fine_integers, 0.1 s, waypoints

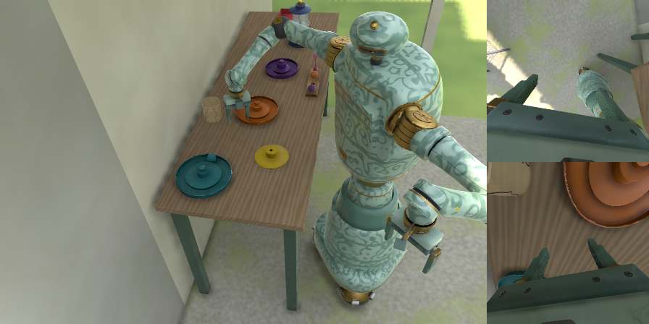R 452 -427 81, 7 3 -100, -100 0 -7, 75. L 268 546 319, 0 0 -100, 29 -96 0, 110. Base. Camera 746 980 1246, -14 -69 -71, -95 30 -10
45199,-42677,8146,-21667,21724,-446,7483,26782,54607,31889,31066,4647,0,11000,0,0,0

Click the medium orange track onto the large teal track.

38943,-47962,8514,-24593,19790,-1315,7483,26784,54626,31875,31072,4649,6,11000,35,-3,0
